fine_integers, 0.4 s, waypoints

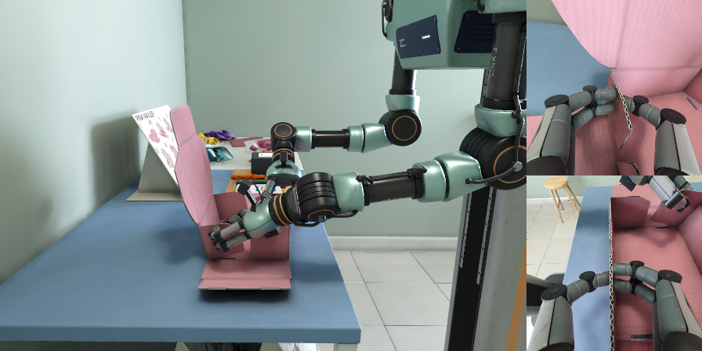R 389 -25 56, 0 77 -64, 100 0 1, 0, tips 0 -10 128, 12 5 129, -12 5 129. L 535 116 60, 82 -35 -45, -31 -94 17, 0, tips 0 11 130, 12 -6 129, -12 -7 132. Base. Camera 434 872 373, 1 -97 -24, -100 -1 0
38869,-2532,5632,-16925,-17104,-8075,0,0,-1023,12782,1151,475,12939,-1152,488,12928,53502,11553,5992,24232,-2611,14425,1,0,1052,13027,1152,-619,12854,-1151,-700,13184,0,0,0

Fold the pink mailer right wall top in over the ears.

38707,-2408,4882,-16931,-17086,-7968,0,0,659,11644,1151,-1020,11978,-1152,-917,12031,52057,11203,3839,23439,-2905,15703,0,0,-743,11531,1151,881,12054,-1151,1101,11984,-1,-5,-1
